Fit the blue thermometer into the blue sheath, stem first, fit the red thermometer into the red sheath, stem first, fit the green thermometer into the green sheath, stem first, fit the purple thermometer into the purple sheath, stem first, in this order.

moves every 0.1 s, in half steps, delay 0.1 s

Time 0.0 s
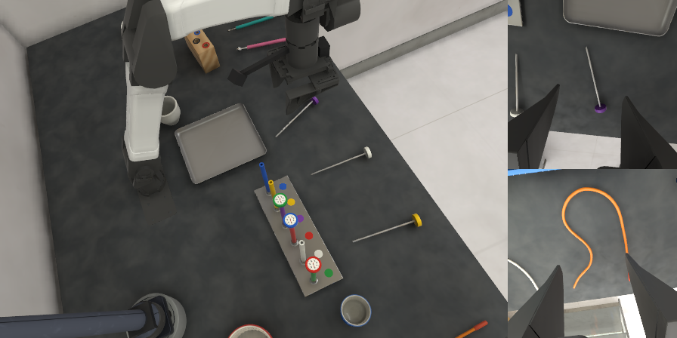C562 R548654234498600500462499592075 L491655370500600499461501592075

hold
L501490497504500500500
L504474491513500499494
L508458482525500495500
L512442472532500491497
L513436467536500486500
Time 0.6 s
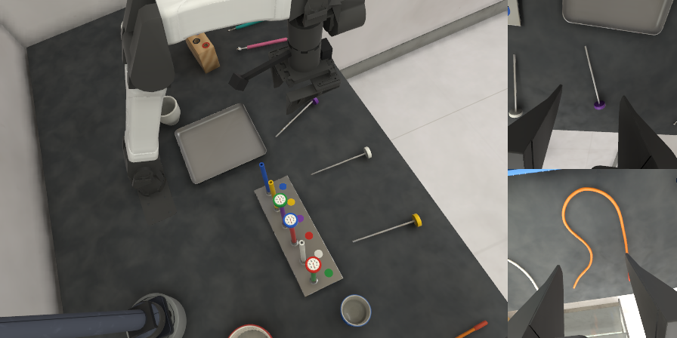C562 R548654234498600500462499592075 L492652367499600509461491592066

L513438465538498485496
L512446461536498482500
L514452455535496480496
L514460451533496477500
L511466446532496475496
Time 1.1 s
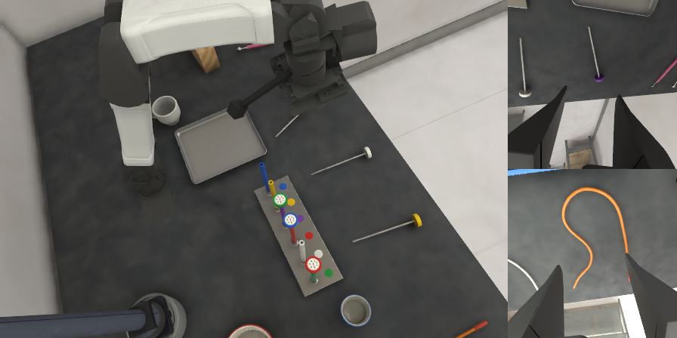C562 R548654234498600500462499592075 L496641357510592537458470586058

L508470445529498474500
L507472443527498471496
L506476441523498468500
L507478439520500466496
L507480439516502463500
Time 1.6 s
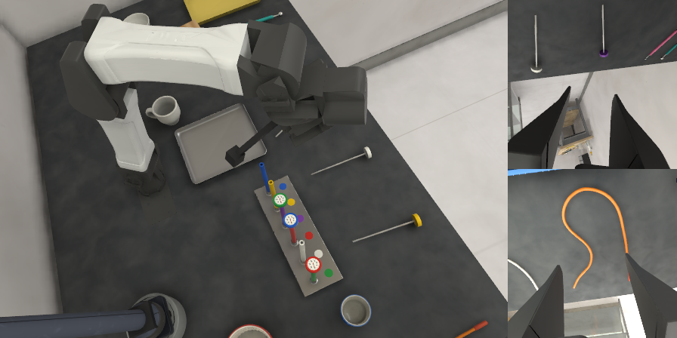C562 R548654234498600500462499592075 L498636343528578557449462577046

L506484437515502462497
L502488435512502461500
L502490435510502460496
L497492435505504460500
L492492433502506460497
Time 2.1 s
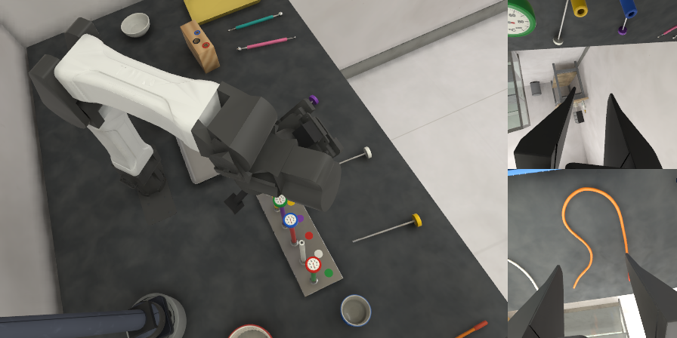C562 R548654234498600500462499592075 L500634326549559564440470574039

L488494433500508459500
L489494435500508459500
L486498434496510461500
L483500434493510460500
L478502437492512461500
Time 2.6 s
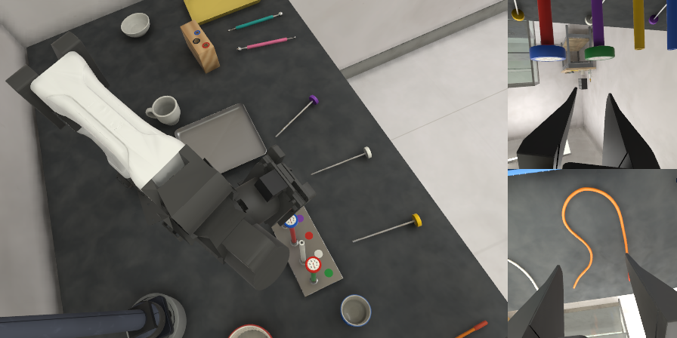C562 R548654234498600500462499592075 L497634310570541559439489579036

L474500441491512464500
L475498452489512469500
L482498464491510475500
L488496479493506483500
L494496490
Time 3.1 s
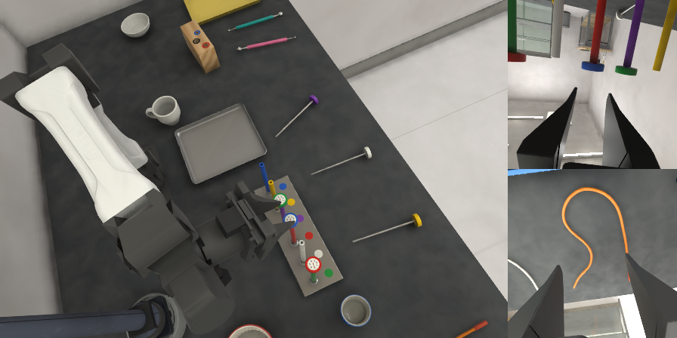C562 R548654234498600500462499592075 L492636298582526551446507584036

hold
hold
L504512502495502496500
L507526505493502495500
L510530506494502497500
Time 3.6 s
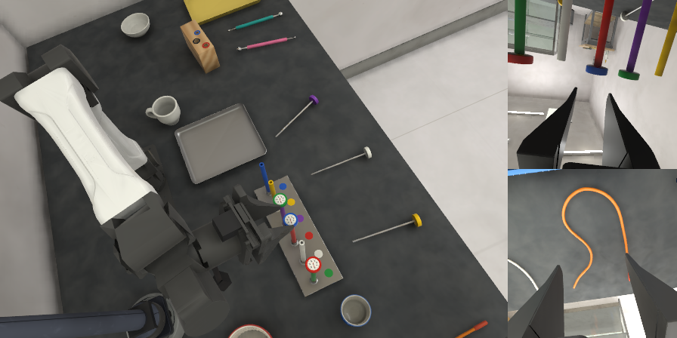C562 R548654234498600500462499592075 L492637297583525549447509584036

L513526506
L511522507
L509520508497500499500
L506514506
hold
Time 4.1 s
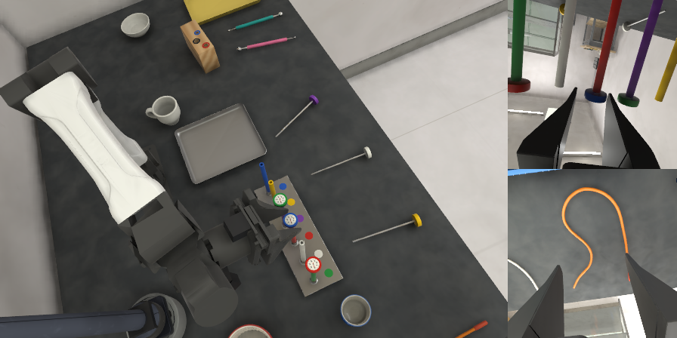C562 R548654234498600500462499592075 L495643298584525549448512584036

L499502503
hold
L499502503498500501497
L499502503498500501496
hold
L499500503498500501497
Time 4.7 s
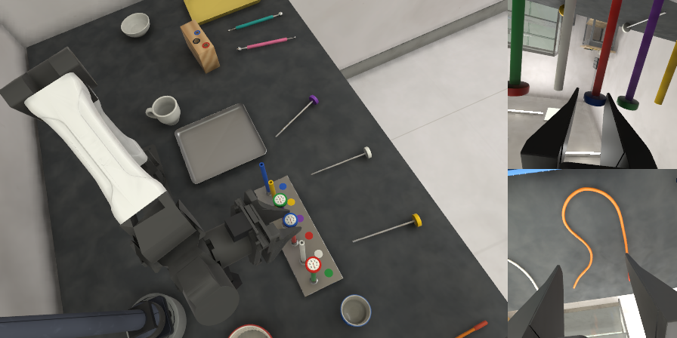C562 R548654234498600500462499592075 L495644298584525549448512584032

hold
L499500503498500501497
hold
L500500500497500499497
hold
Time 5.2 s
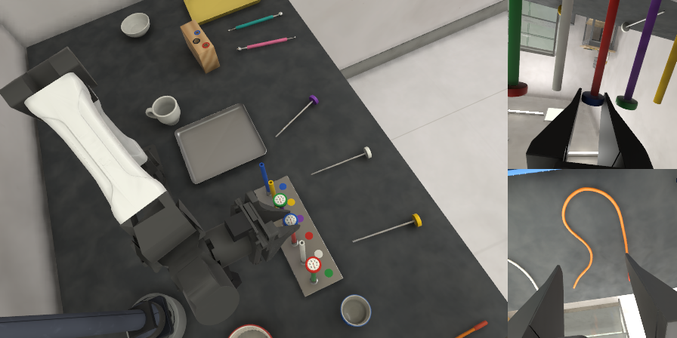C562 R548654234498600500462499592075 L494644299584524549448511584025

hold
L501498502
L501480502
L500460504498500501500
L502434503
L502416503
L502408503
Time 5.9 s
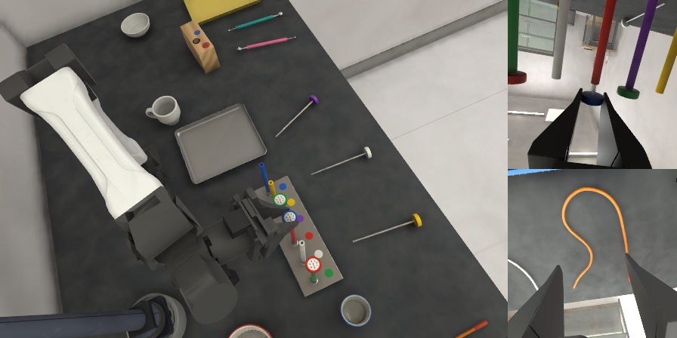C562 R548654234498600500462499592075 L494639299584525549447510584025

L502410503
L501414502
L499418503500500500500
L499418503
L500422504
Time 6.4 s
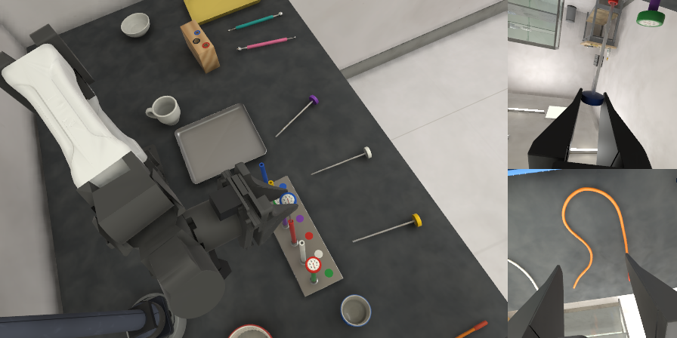C562 R548654234498600500462499592075 L495619299584525549448511585025

L495430515500500500500
L486446531500500500500
L476470559
L465484584497500499500
L456496601
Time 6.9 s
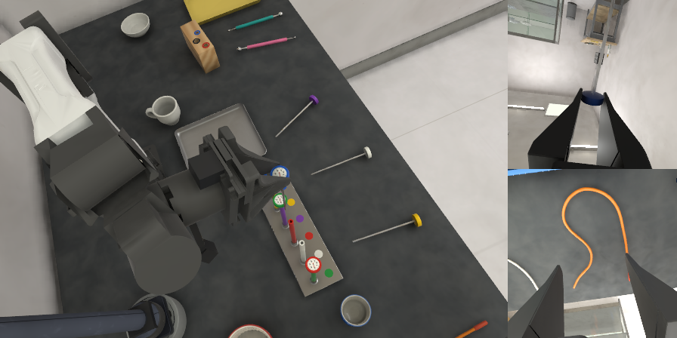C562 R548654234498600500462499592075 L493605304584525549448511585025

L456500596499500498500
L464510578
L476520555
L487530530
L495532515
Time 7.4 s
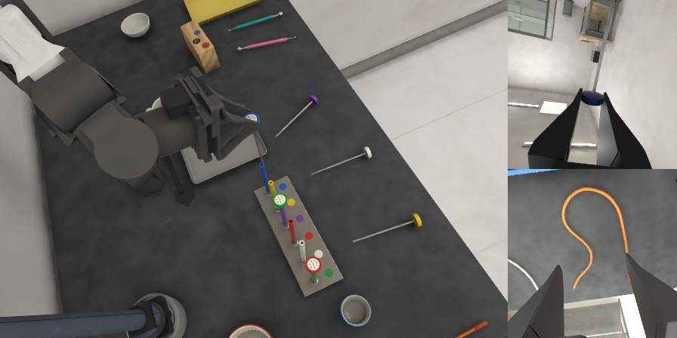C562 R548654234498600500462499592075 L483605325584524549447512584025

L498522504
L499510503
hold
hold
L498504504499500498500
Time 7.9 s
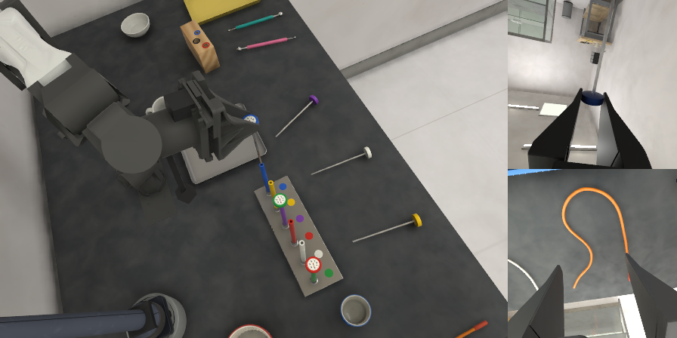C562 R548654234498600500462499592075 L483610327584524549447511584025

L497508506501500497500
L497508506
L499508503502498499500
hold
hold
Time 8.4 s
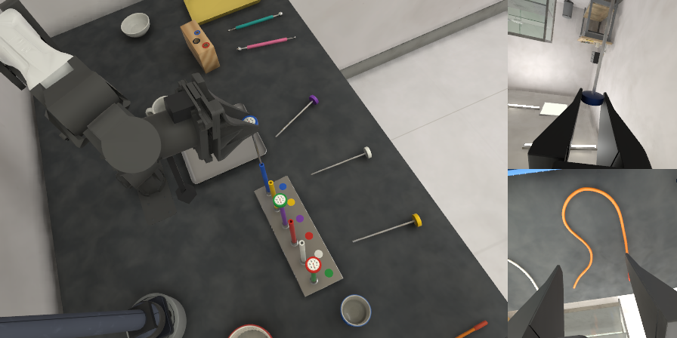C562 R548654234498600500462499592075 L482611327584524549448511585025

hold
L502514499
L504522495501500502500
L502524496
L500518496497500499500
L499514498
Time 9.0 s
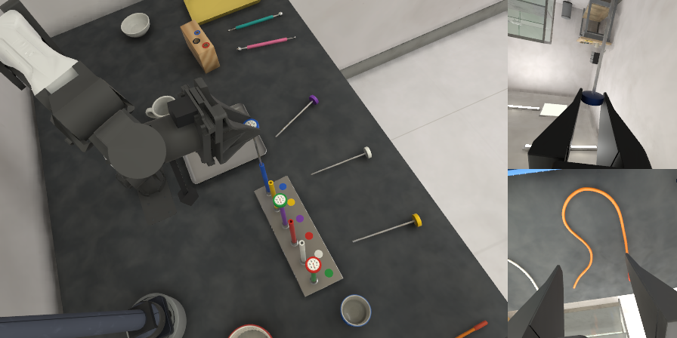C562 R548654234498600500462499592075 L482614326584524549448510585025

hold
hold
hold
L497516499
L496532500
L496548500499498498500
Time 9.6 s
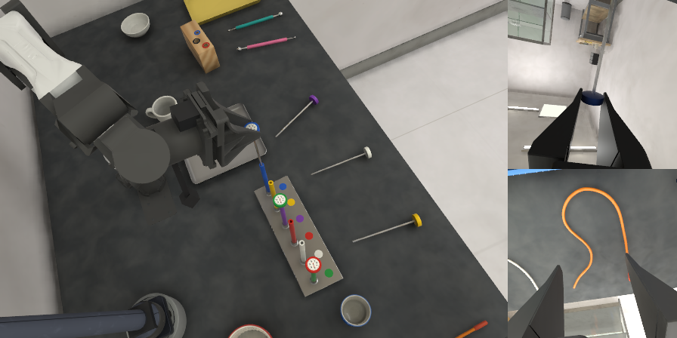C562 R548654234498600500462499592075 L482616326584524549447511584025

L498556501
L500566500
L502572499
L503576501502500499500
L504576500503500501500
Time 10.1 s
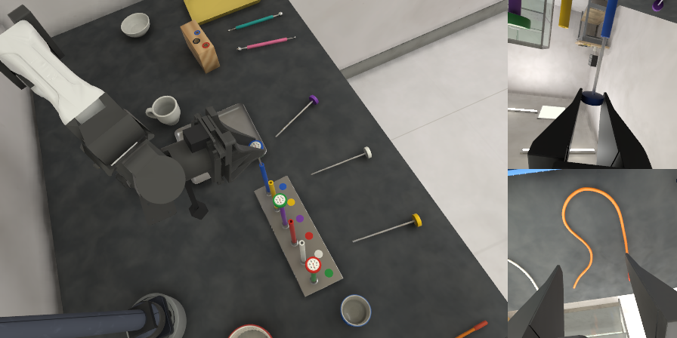C562 R548654234498600500462499592075 L482631326583524550447511584025

L503562498504502502500
L502548499
L501538497
L501536497
L500524500499500503500
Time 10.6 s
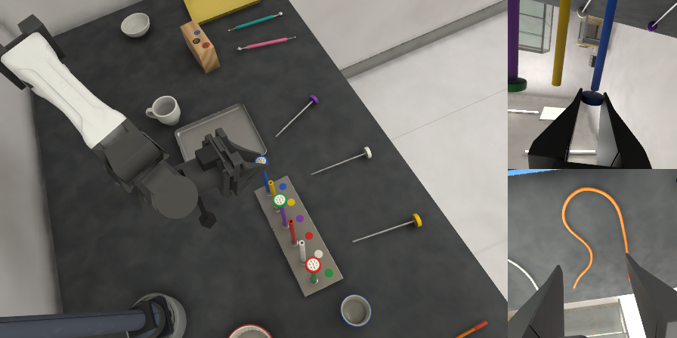C562 R548654234498600500462499592075 L482643326583523550447509584025

L499520498
hold
hold
L499520498500502504516
hold
hold
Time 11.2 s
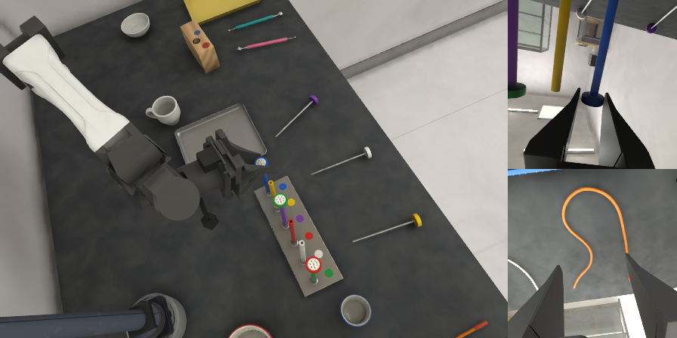C562 R548654234498600500462499592075 L482644327583523551446510584039

hold
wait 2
L491488492501500502500
L485462486500500500500
L485442478
L493442467498502497500
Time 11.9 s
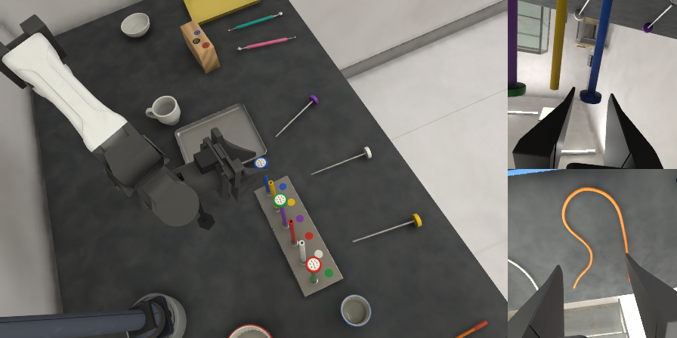C562 R548654234498600500462499592075 L481642326583524551446508584041

L514454444498506497500
L538468421496508498500
L551480404497510499500
L554488393496512500500
L551496388497512502500
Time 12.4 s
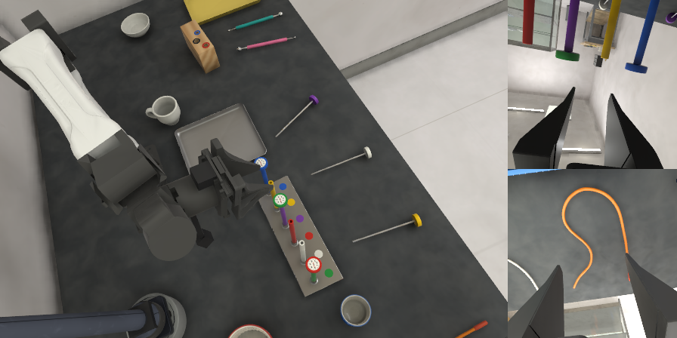C562 R548654234498600500462499592075 L485634311585524546450510586041

L548504386498512501500
L542512388498510501500
L538518398497510502500
L530518414496508500500
L522516433497508499500
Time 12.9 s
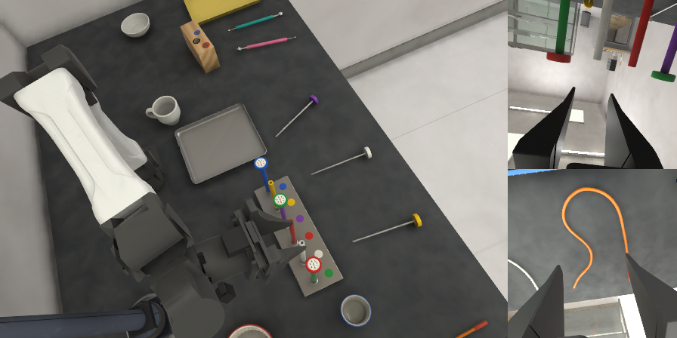C562 R548654234498600500462499592075 L497635287589525539457511590041

L512510456
hold
hold
hold
L509516495498500501500
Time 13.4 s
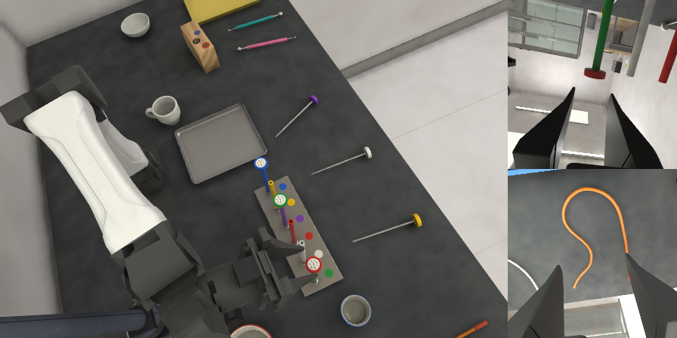C562 R548654234498600500462499592075 L499637279590525537460511591041

L514530501499500503500
L514538504
L511538507
L511536507
L510532506504500502500
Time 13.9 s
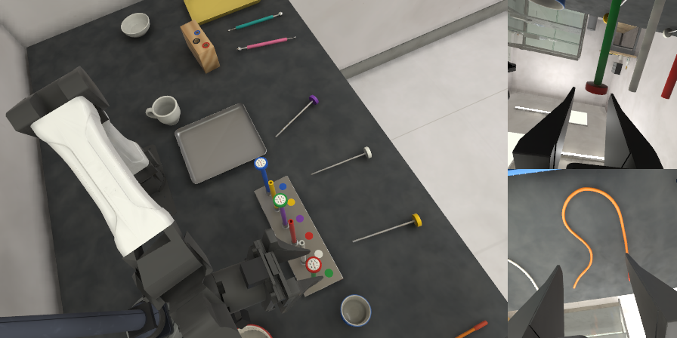C562 R548654234498600500462499592075 L502641280590525536460513591041

L507526505
hold
hold
hold
L501514502502500503497
L501514502502500503496
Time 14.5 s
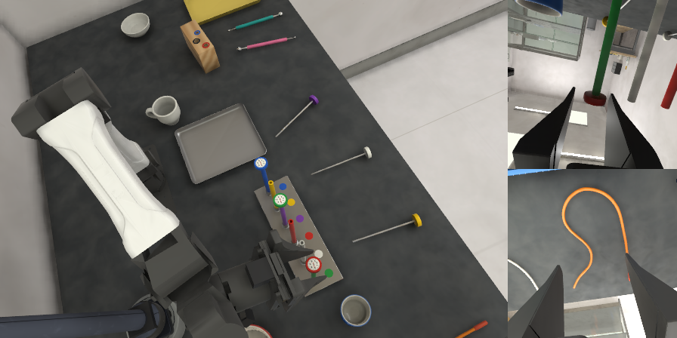C562 R548654234498600500462499592075 L503643280590525537460513591041

hold
L501514502502500503497
hold
L501514502502500503497
hold
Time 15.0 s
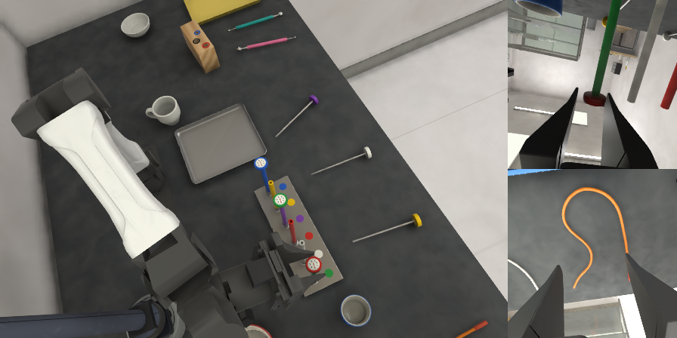C562 R548654234498600500462499592075 L503643280590525537459513591031

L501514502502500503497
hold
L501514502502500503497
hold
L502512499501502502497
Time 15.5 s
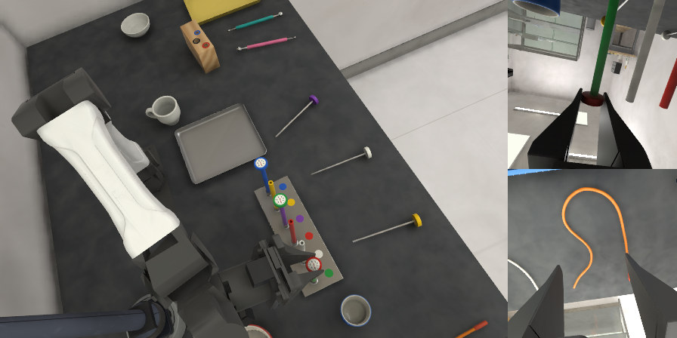C562 R548654234498600500462499592075 L503643280590525537459512591025

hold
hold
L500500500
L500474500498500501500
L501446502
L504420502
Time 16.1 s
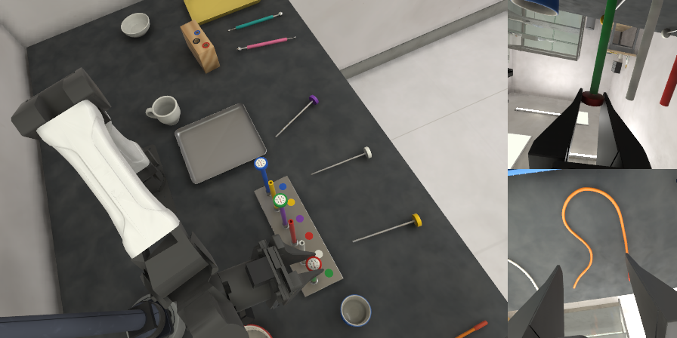C562 R548654234498600500462499592075 L503642281589524538459510591024

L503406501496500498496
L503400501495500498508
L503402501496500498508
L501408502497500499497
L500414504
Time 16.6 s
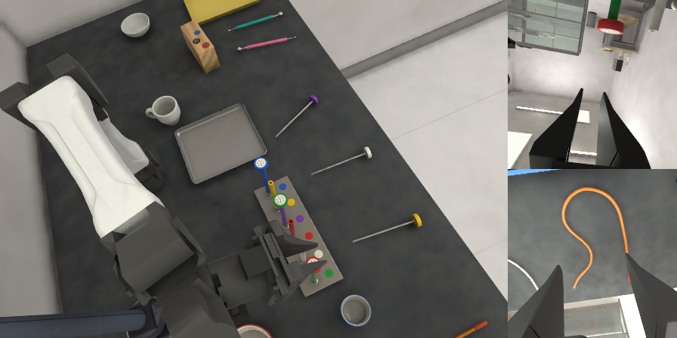C562 R548654234498600500462499592075 L504623280589525537459510591022

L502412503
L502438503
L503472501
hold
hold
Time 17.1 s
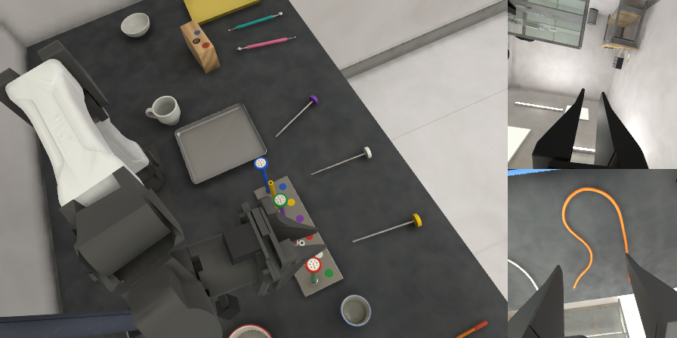C562 R548654234498600500462499592075 L503609281590525537459511591020

hold
R500500500 L500500500500500500500
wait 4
L500526496500498500506
L499554489500496500514
L496582489
L492598486503496501507
L487604489503496501500
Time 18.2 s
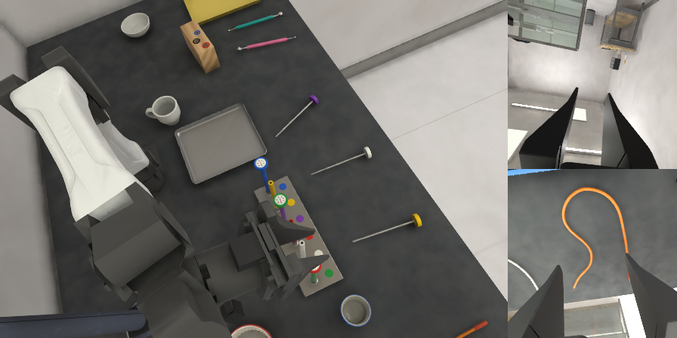C562 R548654234498600500462499592075 L503616280589525538458512590034

L485600495502496499500
L487580501501496497500
L490560503
L496536500
hold
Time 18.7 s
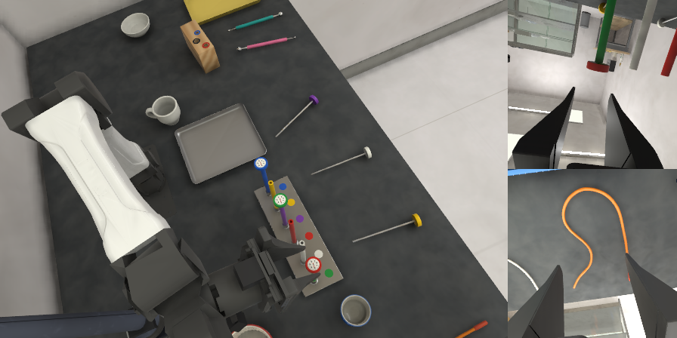C562 R548654234498600500462499592075 L500636279588525541455512589041

hold
hold
L502524499503500501500
L507536501502500503500
L508540502
L511536503
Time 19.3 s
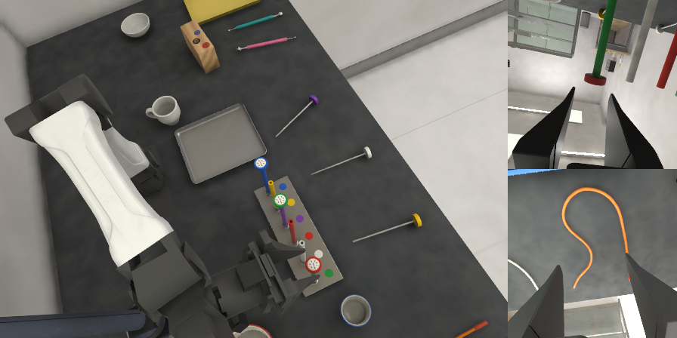C562 R548654234498600500462499592075 L500640279588525541455512589041

L511534507
L510532506
L507528505
hold
hold
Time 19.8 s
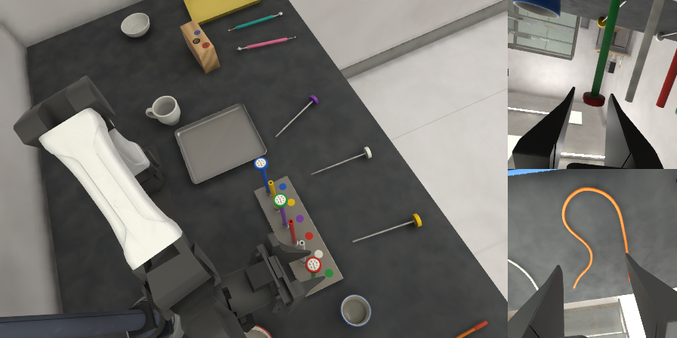C562 R548654234498600500462499592075 L502644280588525541455512588041

hold
L501516502505500504497
L501516502505500504496
hold
L501510502502500503497
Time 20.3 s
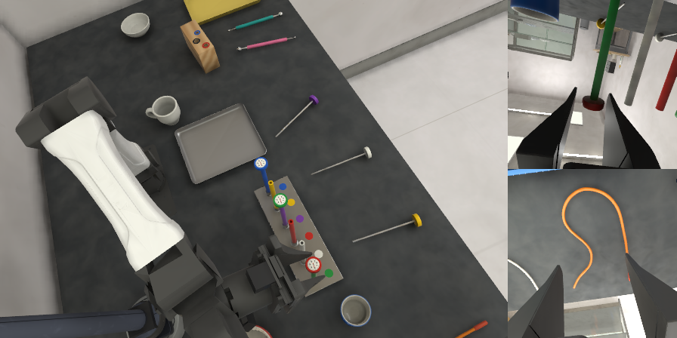C562 R548654234498600500462499592075 L502645280588525541455512589037

hold
L501510502502500503497
hold
L501510502502500503497
hold
